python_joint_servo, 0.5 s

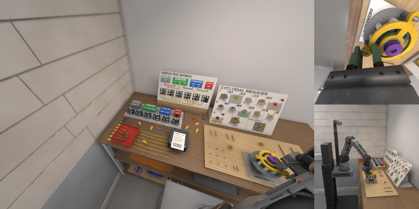R joints 48 24 105 0 51 -168, 358 -327 128, 0 0 -100, 87 50 0, 26. Torso joints 463. Base. Head 18 42. Camera 19 192 697, 71 23 -67, 31 -95 0
arm.servo_j([0.832, 0.411, 1.839, 0.002, 0.894, -2.929])
arm.gripper.move(0.026)
torso.move(0.463)
base.move(0.000, 0.000, 0.000)
head.move(0.313, 0.733)

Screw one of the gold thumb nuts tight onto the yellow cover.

arm.servo_j([0.830, 0.412, 1.838, 0.001, 0.895, -2.927])
arm.gripper.move(0.015)
